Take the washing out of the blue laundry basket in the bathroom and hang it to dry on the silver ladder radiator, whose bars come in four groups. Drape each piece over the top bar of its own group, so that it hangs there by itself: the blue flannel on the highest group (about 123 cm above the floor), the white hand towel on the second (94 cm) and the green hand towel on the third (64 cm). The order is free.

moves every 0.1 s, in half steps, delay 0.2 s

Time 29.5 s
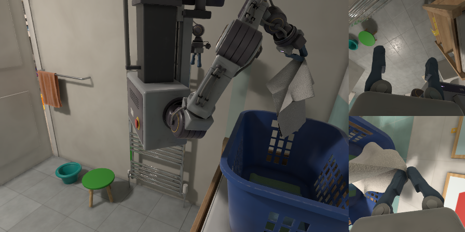C523 R610520435578557525555418518001e537508378 L534551562500600500535500406072e493508521

B499519515
B498526521
B497534527
B496541533
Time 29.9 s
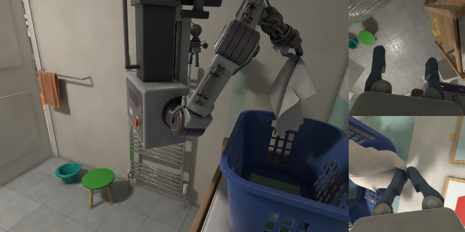C523 R608520441577557527554418519001e536508383 L530551566500600500538500407072e489508525

B496547539
B495552543
B494557547
B493561551
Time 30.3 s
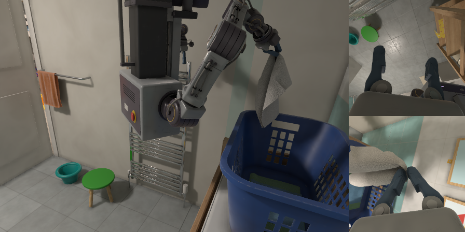C523 R602520464575557533552418523001e534508403 L514551582500600500545500411072e474508540

B493565554
B493568556
B492571558
B492572559
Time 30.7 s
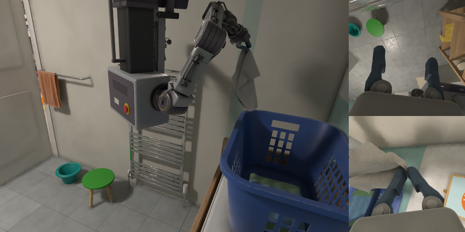C523 R583520508568557545548418532001e528508434 L476551610500600500559500419072e447508561

B492572559
B492571558
B492570558
B492568556
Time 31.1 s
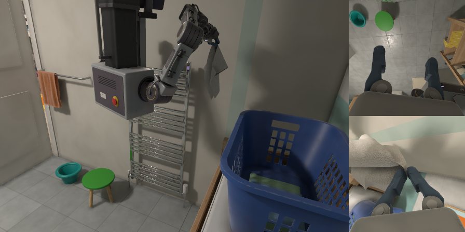C523 R555520552559557556542418540001e514508469 L432551634500600500572500431072e412508579

B493565553
B494561550
B494556547
B495551543
